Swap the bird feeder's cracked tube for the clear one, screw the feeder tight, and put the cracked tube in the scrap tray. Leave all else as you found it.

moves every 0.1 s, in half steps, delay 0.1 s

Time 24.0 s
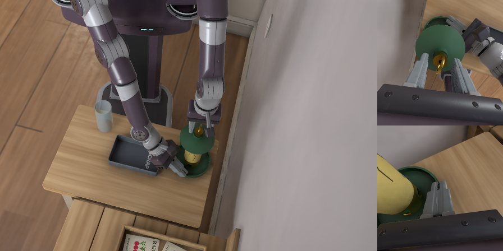C560 R529829389568563462451500413002e464740448 L534777405500600500400500508043e527665450

L498498502500500500500
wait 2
L498498502500550500500
L498498502500600500500
L498498502500616498500
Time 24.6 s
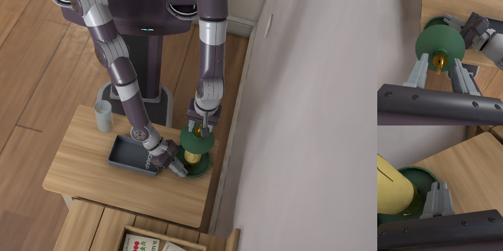C560 R529829389568563462451500413002e464740448 L534777405500600500406500534043e527665450

L498498502500616498500
L498498502500616500500
L498498502500616500500
L498498502500616498500
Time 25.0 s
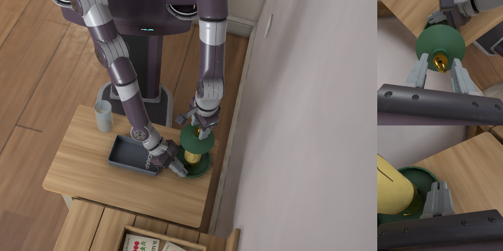C560 R529829389568563462451500413002e464740448 L534777405500600500467500594043e527665450

L498498502500616498500
L498498502500616500500
L500498502500616500500
L500498502500616498500
